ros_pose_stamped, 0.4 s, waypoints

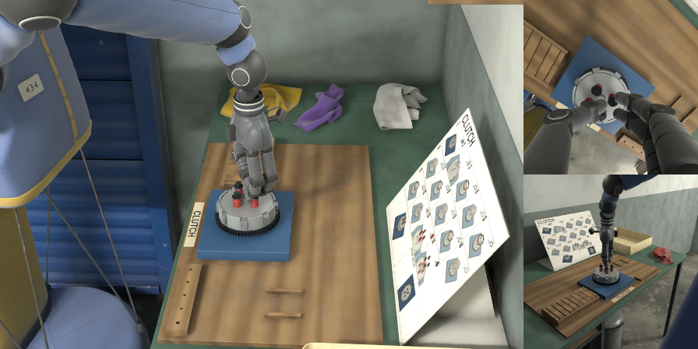R 674 -112 936, 1 0 -100, 69 -73 1, 10, tips 0 -17 176, 15 15 178, -15 15 178. Base. Camera 1049 -1318 1805, -23 80 -56, 96 26 -3
pose: {position: {x: 0.6742, y: -0.1117, z: 0.9364}, orientation: {x: 0.929, y: 0.370, z: 0.002, w: 0.003}}
gripper: {position: 0.0101}
thumb: {thumb_x: 0.0000, thumb_y: -0.0172, thumb_z: 0.1763}
index: {index_x: 0.0152, index_y: 0.0155, index_z: 0.1783}
middle: {middle_x: -0.0152, middle_y: 0.0152, middle_z: 0.1782}
base: {forward: 0.0000, left: 0.0000, turn_left: 0.000}

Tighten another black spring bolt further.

pose: {position: {x: 0.6726, y: -0.1131, z: 0.9300}, orientation: {x: 0.821, y: 0.572, z: 0.002, w: 0.002}}
gripper: {position: 0.0000}
thumb: {thumb_x: 0.0000, thumb_y: -0.0106, thumb_z: 0.1773}
index: {index_x: 0.0152, index_y: 0.0076, index_z: 0.1784}
middle: {middle_x: -0.0152, middle_y: 0.0071, middle_z: 0.1782}
